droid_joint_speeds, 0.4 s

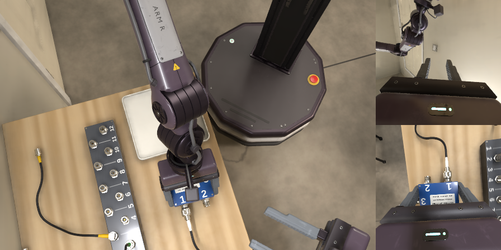R joints 99 13 -123 74 -38 8 -66, 633 -3 53, 30 29 -91, 69 -72 -1, 89. L joints 91 42 -90 59 -17 72 74, 661 121 352, 0 -100 -9, 100 0 0, 38. Torso joints 693. Camera 725 31 895, -26 -14 -96, -48 88 0

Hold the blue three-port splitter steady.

[0.06, 0.02, 0.02, 0.04, -0.03, -0.02, 0.01, 0.36, 0.00, 0.00, 0.00, 0.01, 0.00, 0.00, 0.00, 0.65, 0.000]
